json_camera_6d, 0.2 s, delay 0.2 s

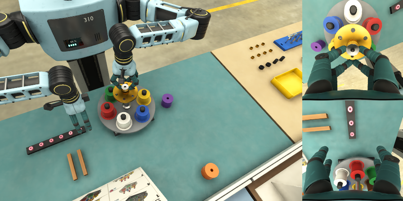R -278 59 712, -7 53 85, -38 -80 47, 112, tips 19 -64 131, 19 64 131, -19 64 131, -19 -63 132. L -103 -70 726, -7 53 84, -100 -8 -4, 24, tips 19 20 131, 19 -20 131, -19 -7 127, -19 7 127. Base. Camera 783, 7 -53 -84
{"right": {"position": [-0.278, 0.059, 0.712], "rotation": [-0.921, 0.292, -0.257, -0.383, -0.796, 0.468], "gripper": 0.112, "thumb": [0.019, -0.064, 0.131], "index": [0.019, 0.064, 0.131], "middle": [-0.019, 0.064, 0.131], "ring": [-0.019, -0.063, 0.132]}, "left": {"position": [-0.103, -0.070, 0.726], "rotation": [-0.043, 0.843, -0.536, -0.996, -0.076, -0.040], "gripper": 0.024, "thumb": [0.019, 0.020, 0.131], "index": [0.019, -0.020, 0.131], "middle": [-0.019, -0.007, 0.127], "ring": [-0.019, 0.007, 0.127]}, "base": [0.000, 0.000, 0.000]}

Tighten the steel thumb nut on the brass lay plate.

{"right": {"position": [-0.278, 0.059, 0.712], "rotation": [-0.921, 0.292, -0.258, -0.383, -0.796, 0.468], "gripper": 0.112, "thumb": [0.019, -0.065, 0.131], "index": [0.019, 0.064, 0.131], "middle": [-0.019, 0.064, 0.131], "ring": [-0.019, -0.064, 0.131]}, "left": {"position": [-0.086, -0.059, 0.721], "rotation": [-0.919, 0.294, -0.263, -0.388, -0.798, 0.462], "gripper": 0.009, "thumb": [0.018, 0.009, 0.127], "index": [0.019, -0.004, 0.125], "middle": [-0.019, -0.004, 0.125], "ring": [-0.019, 0.005, 0.126]}, "base": [0.000, 0.000, 0.000]}
